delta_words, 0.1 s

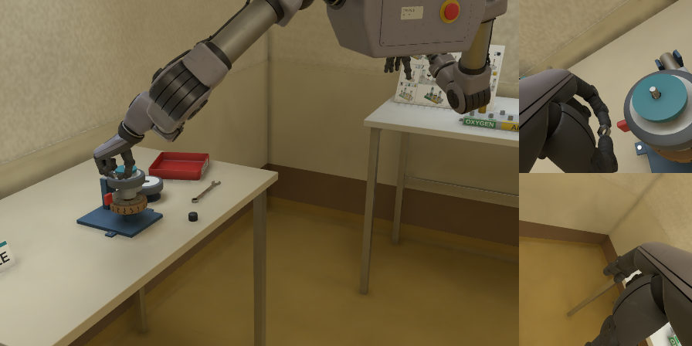R 448 412 1908, 0 100 0, -34 0 94, 96, tips 15 -12 123, 26 105 124, 5 106 125, -16 106 122, -40 102 103. L -367 578 1404, 0 100 0, 98 0 -22, 2, tips 15 -34 108, 22 -56 109, 5 -45 62, -12 -43 56, -28 -40 51. Base. Camera 737, 0 37 93, 100 0 0

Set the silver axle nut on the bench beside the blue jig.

R right 1 tipaway 0 L left 3 down 44 near 40 ccw 5 close 2t502496499i500505497m500500500r500500500l500500500 B500500500
